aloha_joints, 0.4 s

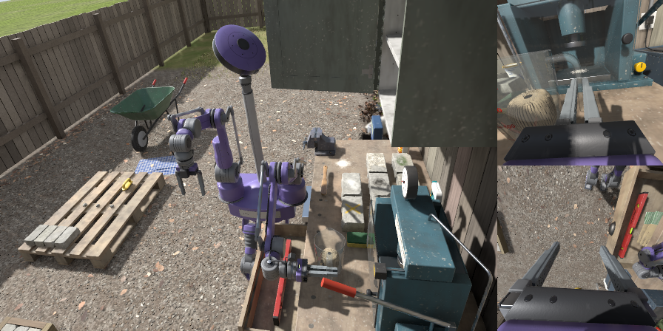R joints 0 -3 65 0 82 0, 381 -176 469, 1 0 -100, 0 100 0, 80. L joints 0 48 121 -90 92 -85, 571 411 265, -3 100 0, 100 3 -4, 9. Torso joints 290. Camera 1463 419 1304, -81 -25 -52, -22 97 -13
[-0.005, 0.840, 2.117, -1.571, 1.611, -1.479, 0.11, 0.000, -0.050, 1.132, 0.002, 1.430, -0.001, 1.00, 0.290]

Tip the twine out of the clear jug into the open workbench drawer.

[-0.006, 0.854, 2.255, -1.573, 1.610, -1.539, 0.00, 0.000, -0.088, 1.224, 0.000, 1.478, 0.000, 1.00, 0.322]
